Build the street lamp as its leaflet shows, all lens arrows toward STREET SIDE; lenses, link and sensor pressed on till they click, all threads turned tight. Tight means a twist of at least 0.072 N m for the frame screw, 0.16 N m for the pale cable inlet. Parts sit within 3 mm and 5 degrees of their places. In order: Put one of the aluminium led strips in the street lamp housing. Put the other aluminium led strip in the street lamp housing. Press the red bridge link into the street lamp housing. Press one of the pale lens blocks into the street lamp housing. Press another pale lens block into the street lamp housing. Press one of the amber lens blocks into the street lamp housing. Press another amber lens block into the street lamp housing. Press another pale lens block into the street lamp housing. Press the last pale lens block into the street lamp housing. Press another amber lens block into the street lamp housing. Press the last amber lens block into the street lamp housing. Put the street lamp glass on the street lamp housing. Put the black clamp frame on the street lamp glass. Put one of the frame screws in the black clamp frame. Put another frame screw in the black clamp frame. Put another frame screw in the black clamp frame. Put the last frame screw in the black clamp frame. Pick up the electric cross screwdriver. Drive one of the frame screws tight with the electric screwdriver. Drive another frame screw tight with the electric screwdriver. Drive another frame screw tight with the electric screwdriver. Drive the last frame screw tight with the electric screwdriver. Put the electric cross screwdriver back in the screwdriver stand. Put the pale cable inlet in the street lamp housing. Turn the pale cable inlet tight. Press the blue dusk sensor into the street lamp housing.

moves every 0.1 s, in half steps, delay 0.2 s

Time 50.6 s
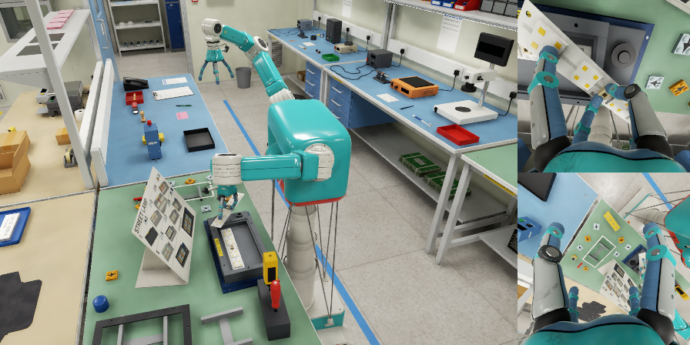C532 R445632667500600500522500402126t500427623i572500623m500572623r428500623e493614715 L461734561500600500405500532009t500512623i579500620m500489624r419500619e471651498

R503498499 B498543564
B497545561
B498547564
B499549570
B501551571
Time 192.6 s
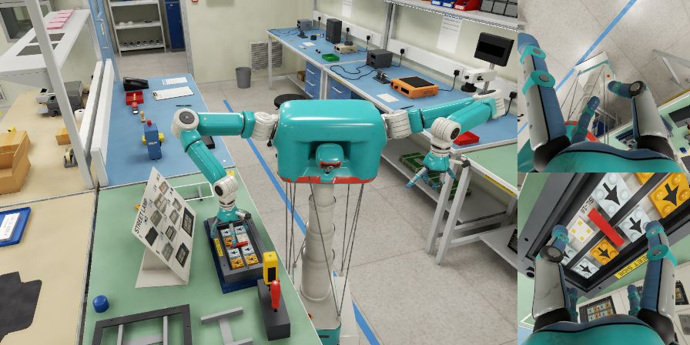C532 R465742532500600501404500471126t500430624i574500623m500570624r426500623e425647576 L648689530500600500529500404022t500518623i595500610m500482624r404500608e705633574

R502472508500518500500t500509500i491500500m500492500r509500500
R507446516500534500500t500512500i487500500m500488500r512500500
R509426522498546500500t500511500i488500500m500488500r511500500
R509422522500550500500t500508499i489500499m500489499r510500499
R507432520500542500500t500506500i488500500m500489500r511500500
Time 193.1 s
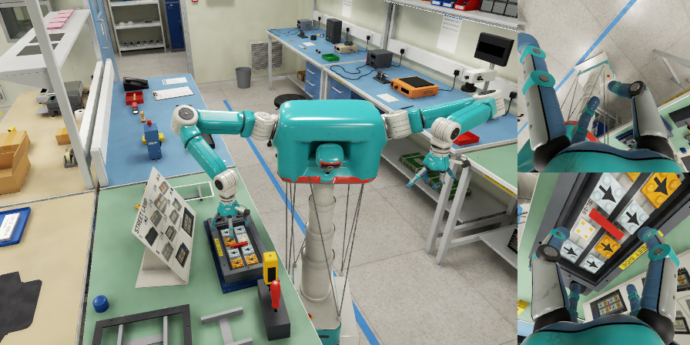C532 R466735534500600500401500487113t500437624i563500623m500563624r437500624e425645580 L648689530500600500529500404022t500518623i595500610m500482624r404500608e705633574

R505448514500532500500t500505500i488500500m500488500r511500500
R502470508500518500500t500506500i487500500m500488500r512500500
Rt500507500i488500500m500488500r511500500
Rt500508500i488500500m500488500r512500500
Rt500508500i488500500m500488500r512500500
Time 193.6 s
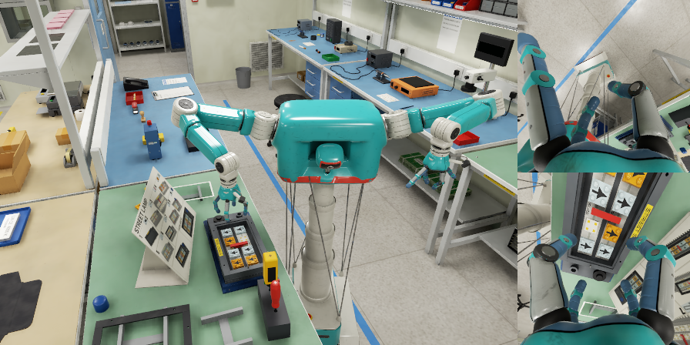C532 R467722538500600500401500516087t500446624i547500623m500547623r452500623e423641589 L648689530500600500529500404022t500518623i595500610m500482624r404500608e705633574

Rt500508500i489500500m500489500r512500500
Rt500508500i495500500m500495500r505500500
Rt500511500i495500500m500495500r506500500
R502500500t500512500
Rt500503499i494500499m500494499r507500499
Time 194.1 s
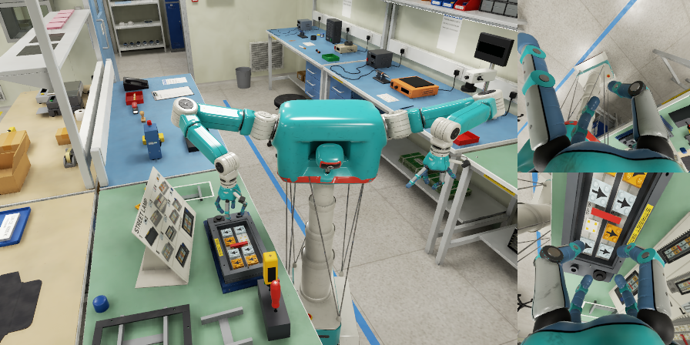C532 R467722538500600500401500516062t500458624i533500623m500533623r466500623e423641589 L648689530500600500529500404022t500518623i595500610m500482624r404500608e705633574

R500498500t500507498i487500496m500486496r514500496
Rt500504499i497500499m500496499r504500499
Rt500510498i492500497m500491497r509500497
Rt500501501i507500502m500507502r493500502 B499500496
Rm500507502 B495500485
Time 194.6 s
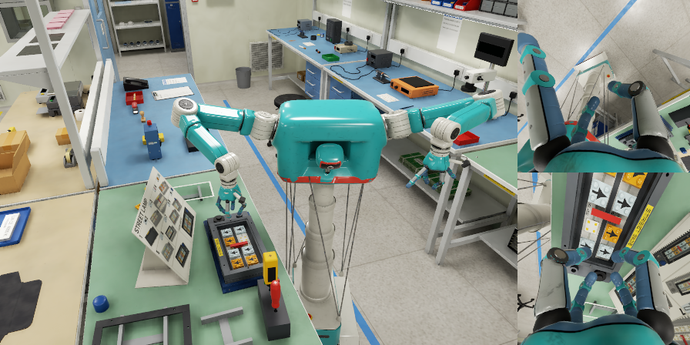C532 R467722538500600500401500516041t500469622i524500621m500524621r476500621e423641589 L648689530500600500529500404022t500518623i595500610m500482624r404500608e705633574

B489500469
R499496508 L498496506 B484500455
Rt500499500 B480499443
B478498431
R500498500 B476497421
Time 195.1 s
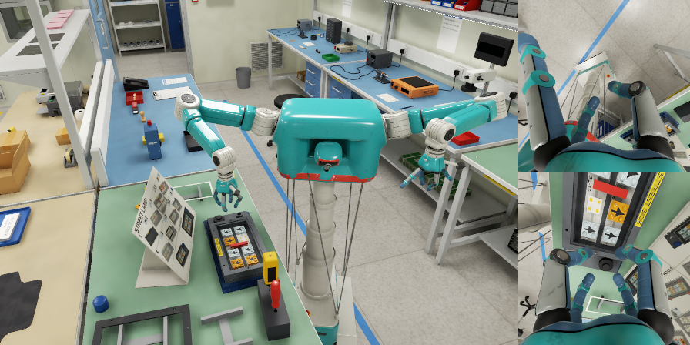C532 R462722553500600500403500525047t500470623i530500623m500530623r470500623e424641604 L642689528500600500520500402022t500518623i595500610m500482624r404500608e703633568

R500498502 L500498500 B476496417
L500498502 B478495417
R498498501 B481494420
B485493430
R500498500 B491492446
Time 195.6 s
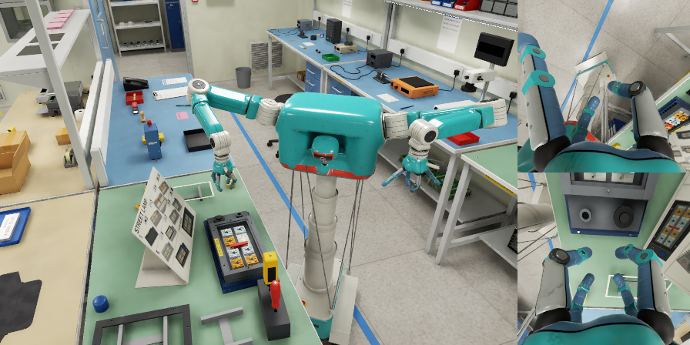C532 R456722587500600500410500544047t500469623i530500623m500530623r470500623e429641644 L627689526500600500500500400022t500518623i595500610m500482624r404500608e695633553

B498491466
R500498496 L501498497 B510490484
B524490497
R496500493 L498500496 B538492514
B548494523
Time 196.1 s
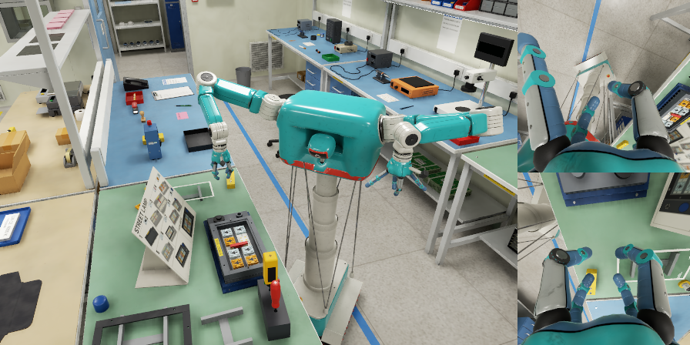C532 R452722605500600500418500557047t500469623i530500623m500530623r470500623e435641669 L611689520500600500485499401022t500518623i595500610m500482624r404500608e683633537

L502500495 B555495523
R499500498 B556496523
L499496503 B552497523
B543498523
B531498523
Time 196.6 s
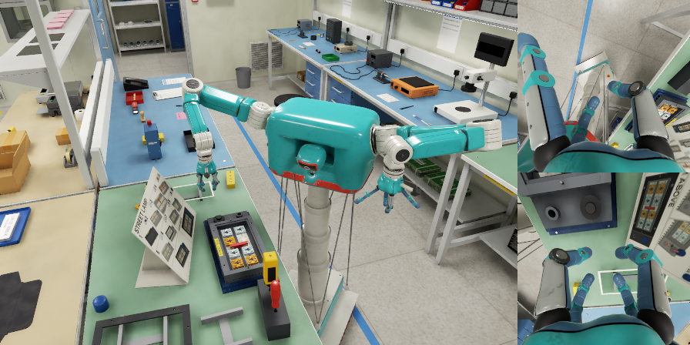C532 R438722581500600500418500557048t500469623i530500623m500530623r470500623e423641649 L598689495500600500485500401022t500518623i595500610m500482624r404500608e670633513

B516498522
hold
hold
hold
hold
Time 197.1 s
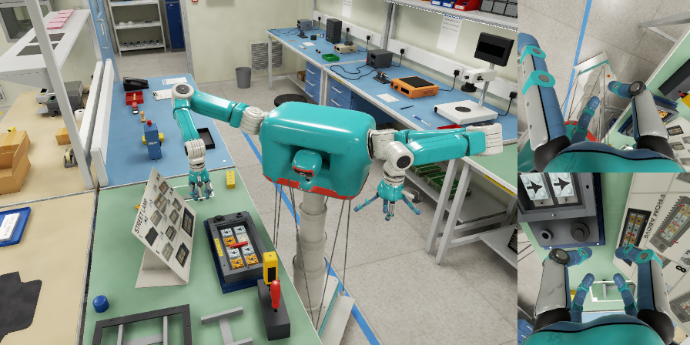C532 R434722568500600500416500554048t500469623i530500623m500530623r470500623e415641633 L596689488500600500488500401022t500518623i595500610m500482624r404500608e667633506

hold
R502496504
hold
hold
hold
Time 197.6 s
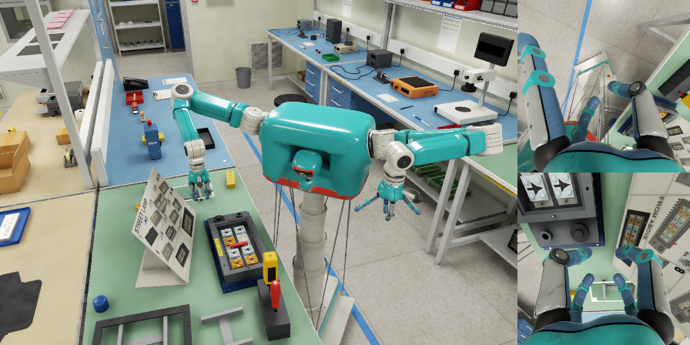C532 R434722568500600500416500554048t500469623i530500623m500530623r470500623e414641632 L597689489500600500489500401022t500518623i595500610m500482624r404500608e667633506

R485470510500502500500
R469446527
R452452561500504500500
R442472591500506500500
R437488607500506500500
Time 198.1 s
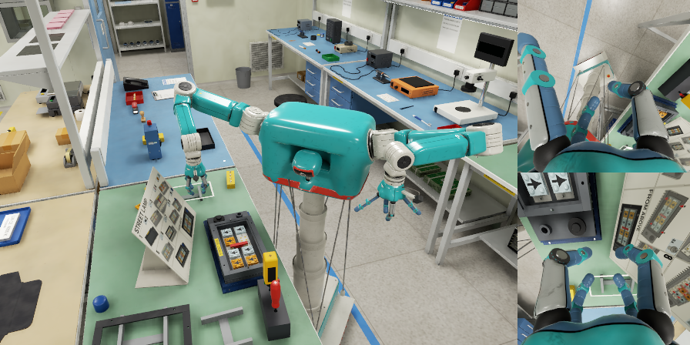C532 R430715571500600500416500555048t500469623i530500623m500530623r470500623e416640637 L597689488500600500489500401022t500518623i595500610m500482624r404500608e667633506

R438496609502506499500
R435498608502506499500e561514588
R430498602e555518571
R413498581501504502500
R396498556501506502500
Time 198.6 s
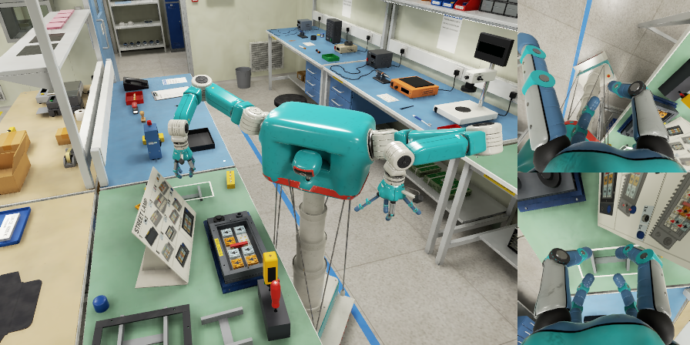C532 R414713596501600500419501559048t500469623i530500623m500530623r470500623e431643665 L597689489500600500489500401022t500518623i595500610m500482624r404500608e667633506

R382500523503506501500
R377500494503506501500
R378500482501506502500
R379502481501506502500
R386522485501506502500
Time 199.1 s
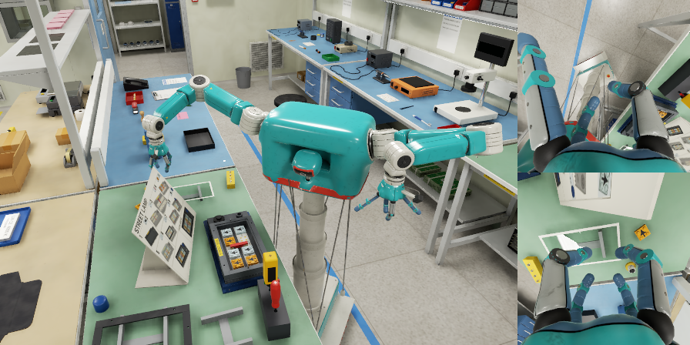C532 R383714607501600500423500563048t500469623i530500623m500530623r470500623e429643663 L597689489500600500489500401022t500518623i595500610m500482624r404500608e667633507

R395548491501506502500
R421580499499506503500
R447604506499504503500
R466612512501504502500e472544429
R478610513501504502500
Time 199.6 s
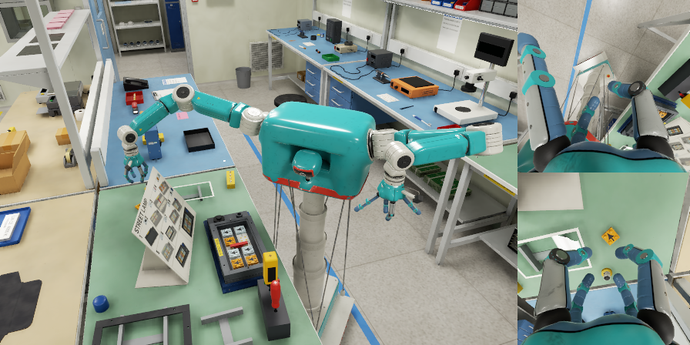C532 R357727604501600500426501567048t500469623i530500623m500530623r470500623e415645640 L597689488500600500489500401022t500518623i595500610m500482624r404500608e667633507

R486590507499504503500
R495568507
R499534503
hold
hold
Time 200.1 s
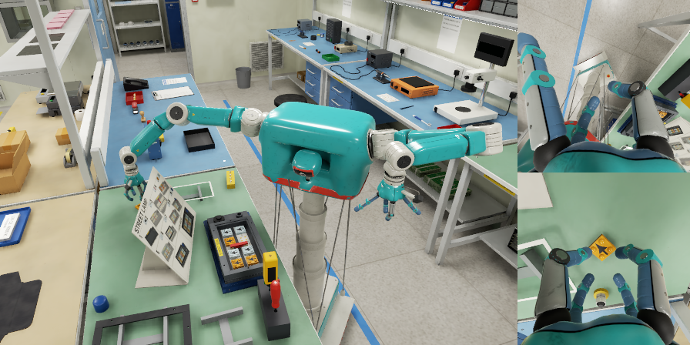C532 R352751606500600500428500570048t500469623i530500623m500530623r470500623e410658626 L597689488500600500489500401022t500518623i595500610m500482624r404500608e667633507

hold
R503516501
R504534500
R504544500
R504542498
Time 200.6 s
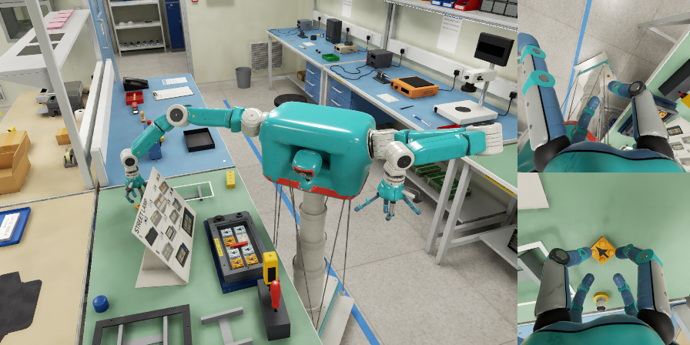C532 R353754606500600500428500570048t500469623i530500623m500530623r470500623e410660625 L597689489500600500489500401022t500518623i595500610m500482624r404500608e667633506

R503534501
R503524501
hold
R501502502
hold
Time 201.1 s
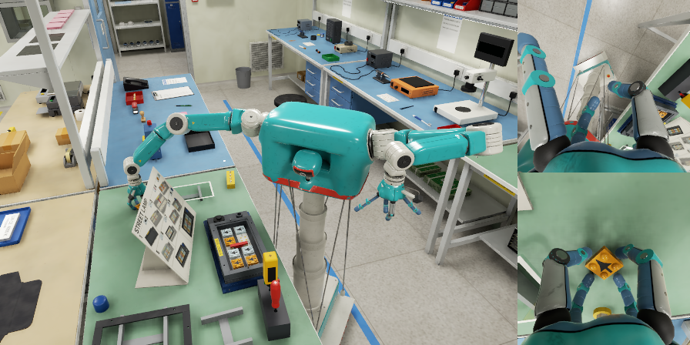C532 R353764606500600500428500570048t500469623i530500623m500530623r470500623e409667622 L597689489500600500489500401022t500518623i595500610m500482624r404500608e667633506

Rt500508500i492500500m500495500r505500500
Rt500510500i490500500
Rt500505500i495500500m500495500r505500500
Rt500504500i495500500m500495500r505500500
Rt500503499i497500499m500497499r503500499
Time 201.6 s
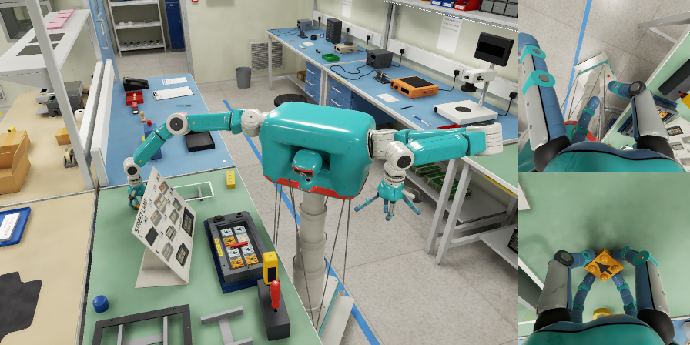C532 R353764606500600500428500570038t500476623i525500623m500527623r473500623e409667622 L597689489500600500489500401022t500518623i595500610m500482624r404500608e667633506

R500498500t500506498i492500497m500492497r507500497
Rt500505498m500494498r506500498
Ri494500498r505500498
Rm500495498
hold
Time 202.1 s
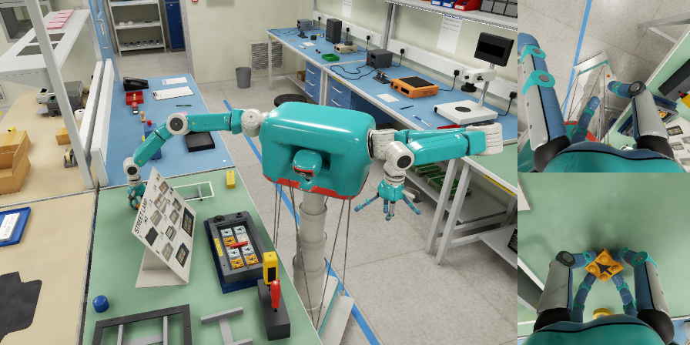C532 R353764606500600500428500570036t500477623i524500623m500526623r474500623e409668622 L597689488500600500489500401022t500518623i595500610m500482624r404500608e667633506

hold
hold
R500494500
R500488500
R501482502
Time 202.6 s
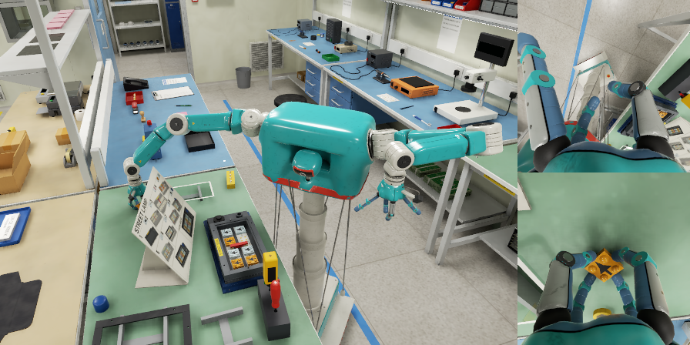C532 R353764606500600500428500570036t500477623i524500623m500526623r474500623e409668622 L597689488500600500489500401022t500518623i595500610m500482624r404500608e667633506

R503476501500498500500
R505474502500486500500
R507476501500470500500
R510486502500456500500
R511494499499444498500
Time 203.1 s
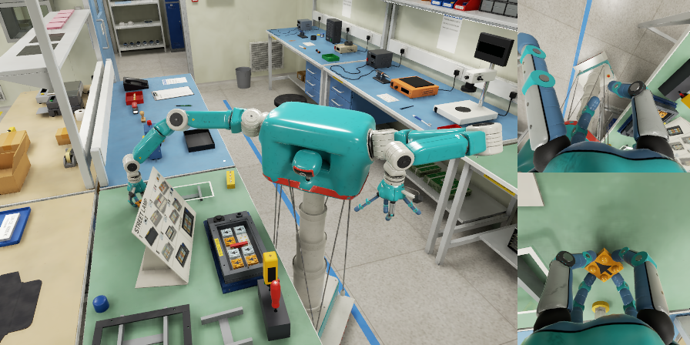C532 R354759606500600500423500564036t500477623i524500623m500526623r474500623e409664624 L597689488500600500489500401022t500518623i595500610m500482624r404500608e667633506

R513502500501440497500
R513504500502440499500
R514508502500442500500e502494504
R512510501499448498500
R507520501499468498500
